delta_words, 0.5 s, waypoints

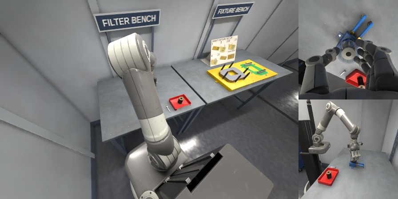R -2 621 615, -1 100 0, 54 1 84, 52, tips 0 -38 176, 30 29 178, 0 38 179, -30 30 177. Camera 1569, 0 77 63, 100 0 0

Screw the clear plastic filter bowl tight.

R right 1 down 1 away 1 cw 67 close 15t500505499i500501500m500494499r500501500
